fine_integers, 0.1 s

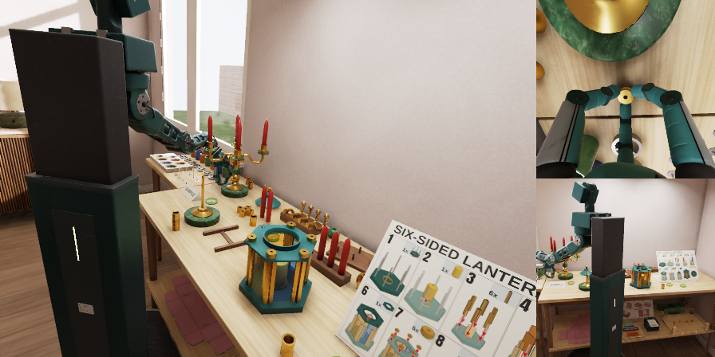R 630 -145 18, -9 -15 -98, -20 97 -13, 20, tips 0 -18 152, 15 9 152, -16 9 152. Base. Camera -731 -543 544, 94 10 -33, 14 -99 9
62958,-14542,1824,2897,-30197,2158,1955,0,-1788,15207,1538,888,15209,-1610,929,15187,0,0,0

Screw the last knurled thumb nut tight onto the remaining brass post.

62910,-14285,3274,3624,-30096,2243,472,0,-929,14813,460,301,14632,-517,334,14676,-2,0,4
